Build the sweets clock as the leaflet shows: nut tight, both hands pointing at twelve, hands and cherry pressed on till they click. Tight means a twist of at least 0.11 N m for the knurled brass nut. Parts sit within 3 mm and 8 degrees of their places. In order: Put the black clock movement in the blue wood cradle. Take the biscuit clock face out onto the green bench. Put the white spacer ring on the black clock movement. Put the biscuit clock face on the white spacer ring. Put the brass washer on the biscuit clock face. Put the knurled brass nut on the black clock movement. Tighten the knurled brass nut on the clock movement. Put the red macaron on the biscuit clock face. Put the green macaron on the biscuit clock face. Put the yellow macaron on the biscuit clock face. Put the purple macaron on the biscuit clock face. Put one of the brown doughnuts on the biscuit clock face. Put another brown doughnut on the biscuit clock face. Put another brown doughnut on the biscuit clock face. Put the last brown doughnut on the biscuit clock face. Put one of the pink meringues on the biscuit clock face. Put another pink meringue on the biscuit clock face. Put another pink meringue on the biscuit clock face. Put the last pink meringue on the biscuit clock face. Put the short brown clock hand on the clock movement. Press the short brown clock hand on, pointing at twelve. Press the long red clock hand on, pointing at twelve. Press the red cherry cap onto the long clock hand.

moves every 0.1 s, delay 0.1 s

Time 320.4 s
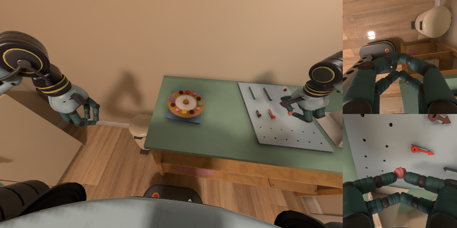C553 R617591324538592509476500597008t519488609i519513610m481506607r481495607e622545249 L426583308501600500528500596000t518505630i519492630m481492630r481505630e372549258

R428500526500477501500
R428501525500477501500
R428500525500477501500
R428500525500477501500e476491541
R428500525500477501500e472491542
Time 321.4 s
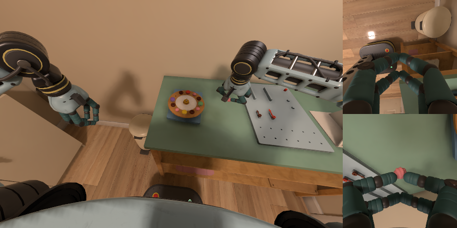C553 R559591346525592530423501564008t519488609i519513610m481506607r481495607e601539281 L426583308501600500528500596000t518505630i519492630m481492630r481505630e372549257

R427500523501477501500
R427500523500478501500
R428500523500478501500e449500527
R428500522501479501500
R429501522501482501500
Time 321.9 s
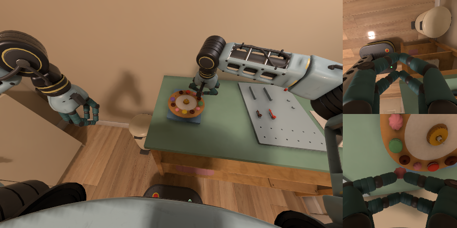C553 R529591356515592535407501537008t519488609i519513610m481506607r481495607e581539293 L426583308501600500528500596000t518505630i519492630m481492630r481505630e372549257

R434504520501486501500
R444510517501490501500
R460514511
R476516506t500507495i500487490
R488513503
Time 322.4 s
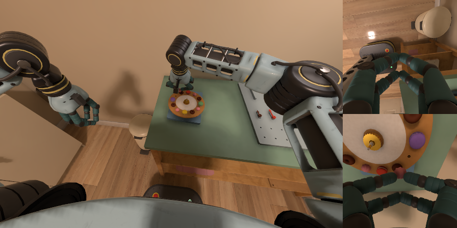C553 R506594364509593537402501522008t519488609i519513610m481506607r481495607e563543298 L426583308501600500527500596000t518505630i519492630m481492630r481505630e372549257

hold
R499503500501499500500
hold
hold
hold
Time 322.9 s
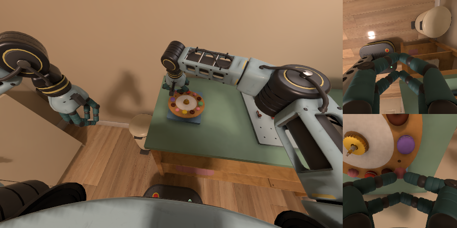C553 R504597364508592538402500521008t519488609i519513610m481506607r481495607e562544299 L426583308501600500528500596000t518505630i519492630m481492630r481505630e372549257

hold
hold
hold
R502500498
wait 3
R501499499
hold
R501500499
R501503499
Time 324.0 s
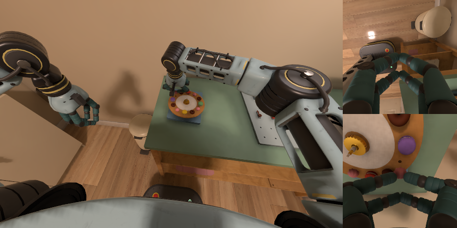C553 R504597364508592538402500521008t519488609i519513610m481506607r481495607e562544299 L426583308501600500528500596000t518505630i519492630m481492630r481505630e372549257

R501508499
R501510499
R501509499
R501508499
R501506499
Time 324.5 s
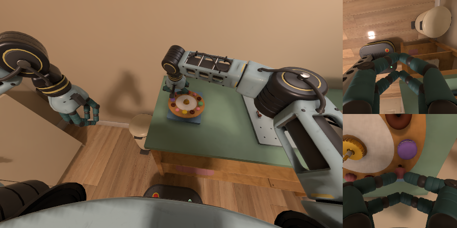C553 R504600364508592538402500521008t519488609i519513610m481506607r481495607e562545299 L426583308501600500528500596000t518505630i519492630m481492630r481505630e372549257

R501506499e498499500
R501505499e498498500
Re499501500
hold
Lr500497499
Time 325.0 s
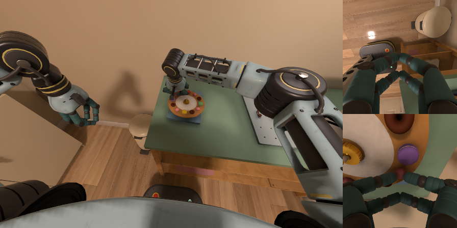C553 R504602364508592538402500521008t519488609i519513609m481506607r481495607e562546299 L426583308501600500528500596000t518505630i519492630m481492630r481505630e372549257

hold
hold
Rt500504498i500493495m500496497r500504497 Lm500503499
Rt500501500i500500501m500501500r500501500
Rt500498500i500502500m500502500r500498500
Rt500495500i500505500m500504500r500496500
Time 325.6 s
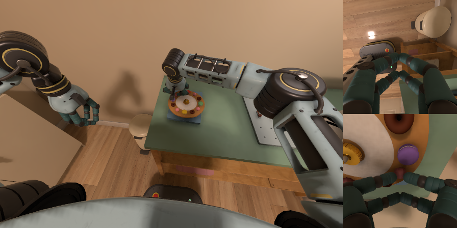C553 R504602364508592538402500521008t519488610i519513609m481507608r481494608e562546299 L426583308501600500528500596000t518505630i519492630m481492630r481505631e372549257

Rt500489500i500511500m500512500r500487500 Lm500504499
Rt500491500r500487501
R501499499t500496500i500504500m500509501
Lr500497498
hold
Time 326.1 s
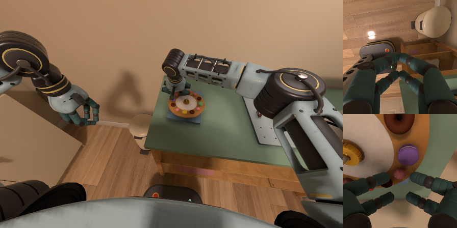C553 R504602364508592538402500521028t519478610i519522610m481519608r481481609e562546299 L426583308501600500528500596000t518505630i519492630m481492630r481505631e372549257

Rr500499500
R501499499m500501500
R501498499
R502494499
R504486498
R516481495
R536480489499500501500
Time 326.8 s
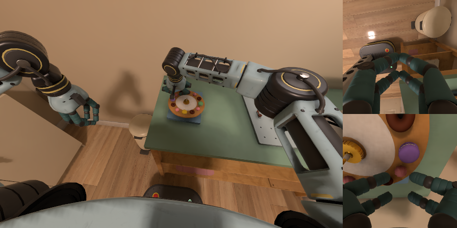C553 R505600364508592538402500521026t519479609i519522610m481521609r481480609e564545298 L426583308501600500528500596000t518505630i519492630m481492630r481506630e372549257

R556485483497499501500e555489487
R571491480494498501500
R578497478493497501500
R581500477491497501500
R581501476491497501500
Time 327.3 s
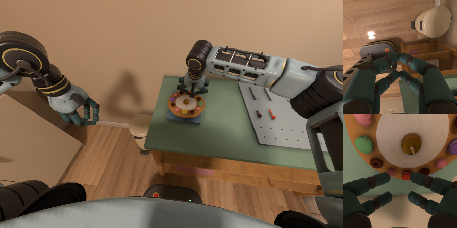C553 R529595358506594534402500518026t519479609i519522610m481521609r481480609e589543291 L426583308501600500528500596000t518505630i519492630m481492630r481506630e372549257

R581502476491497501500e554502462
R582502476491497501500
R582502476491497501500
R582502476490498501500
R581502476491498501500
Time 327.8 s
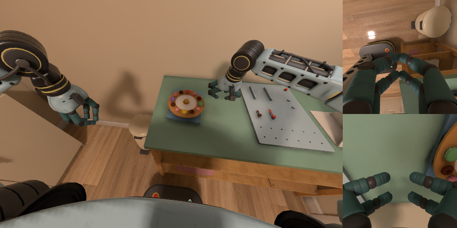C553 R558596349503597524401499514026t519479610i519522610m481521609r481480609e606544277 L426582308501600500528500596000t518505630i519492630m481492630r481506630e372549257

R581502477491497501500
R581502477491497500500e522502464
R574507478492498500500
R563515481494499500500
R545521486
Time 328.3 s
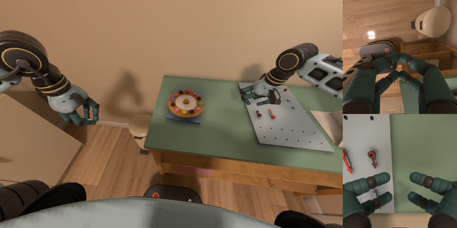C553 R593598339500599511401499510026t519479610i519522610m481521609r481480609e618547260 L426583308501600500528500596000t518505630i519492630m481492630r481506630e372549257

R527522491
R512516495
R504509498
hold
R500501499
